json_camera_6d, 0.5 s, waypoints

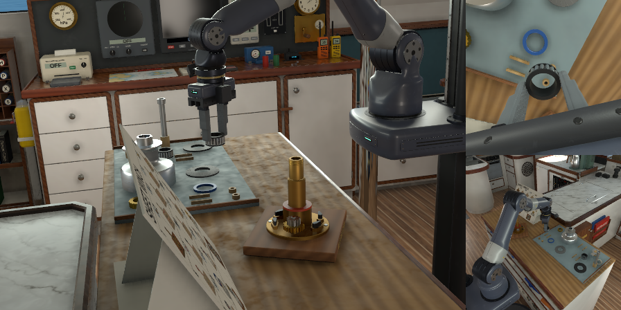R -42 -51 1345, 5 95 31, 65 -27 71, 44. Base. Camera 1368, -6 -95 -30
{"arm": {"position": [-0.042, -0.051, 1.345], "rotation": [-0.760, -0.163, 0.629, 0.648, -0.269, 0.713], "gripper": 0.044}, "base": [0.000, 0.000, 0.000]}

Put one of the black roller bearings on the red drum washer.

{"arm": {"position": [0.063, -0.053, 1.172], "rotation": [-0.928, -0.059, 0.368, 0.368, -0.304, 0.879], "gripper": 0.038}, "base": [0.000, 0.000, 0.000]}
